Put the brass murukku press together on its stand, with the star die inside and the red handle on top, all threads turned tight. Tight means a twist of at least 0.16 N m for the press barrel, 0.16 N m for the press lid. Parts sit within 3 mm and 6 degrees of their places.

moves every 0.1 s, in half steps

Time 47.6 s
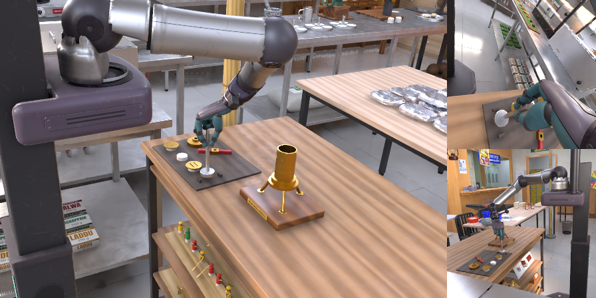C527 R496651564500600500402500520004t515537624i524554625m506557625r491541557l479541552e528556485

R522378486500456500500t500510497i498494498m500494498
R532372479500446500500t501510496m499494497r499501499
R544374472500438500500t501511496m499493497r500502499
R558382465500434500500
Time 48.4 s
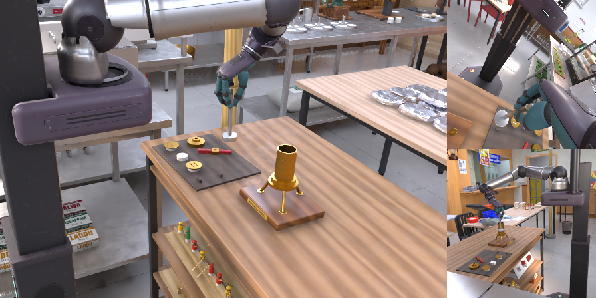C527 R513616554500600501410500455003t515538624i523554625m506557625r490543556l478542551e527536486

R609446436499426498500e492460503
R612456434499428498500e486440512
R614464430497432499500e482432512
R613470431497438499500e478428514
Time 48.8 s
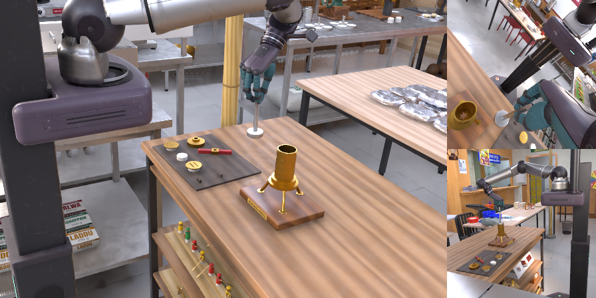C527 R531608544500600501435501424003t515538624i523554625m506557625r490543556l478542551e526528487

R604482437498446501500e484450508
R593494444500456500500
R570512457500468500500
R547524469501480497500
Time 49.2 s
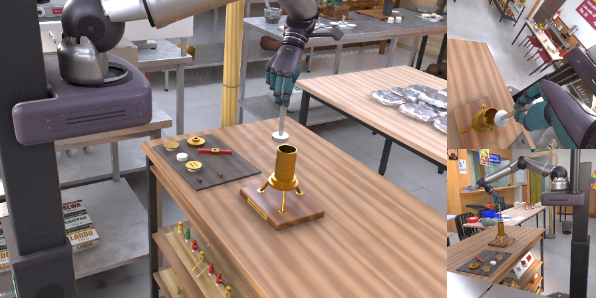C527 R546607535499600500458500409003t515538624i523554625m506557625r490543556l478542551e524522487

R524524482499488498500t500510497
hold
hold
hold
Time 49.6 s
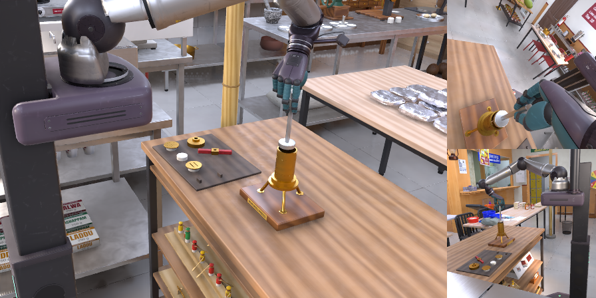C527 R550610533500600500462500407003t515537624i523553625m506557625r490543556l478542551e524523487

R499498498
hold
R502498499
R503500498
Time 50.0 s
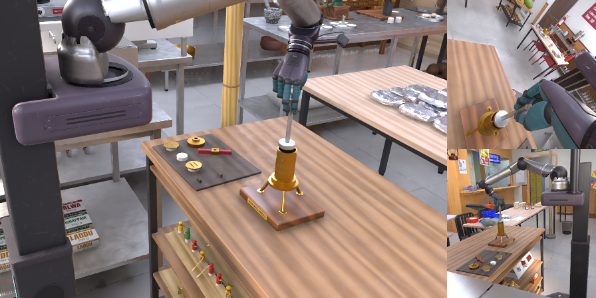C527 R550610533500600500463500407003t515537624i523553625m506557625r490543556l478542551e524523487

R503502498
hold
hold
hold
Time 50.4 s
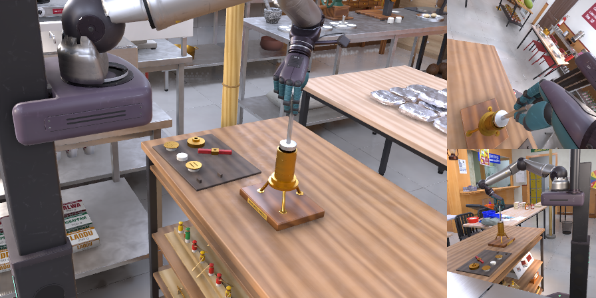C527 R550611533500600500463500407003t515537624i523553625m506557625r490543556l478542551e524524487

hold
R499498498
R499500498
R497504499
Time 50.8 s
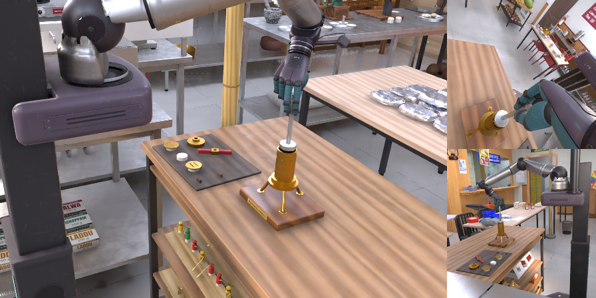C527 R551611533500600500462500407003t515537624i523553625m506557625r490543556l478542551e524524487

R497508499
R497510499
R499512498
R499510498
